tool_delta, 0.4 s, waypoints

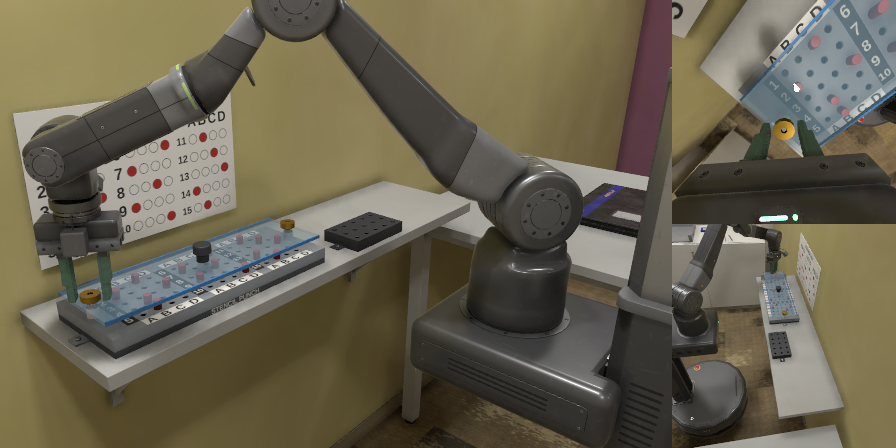R -366 425 811, 0 100 0, 99 0 17, 38. Base. Camera 498, 0 36 93, 100 -1 0

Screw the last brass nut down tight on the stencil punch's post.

R500500500500500397500
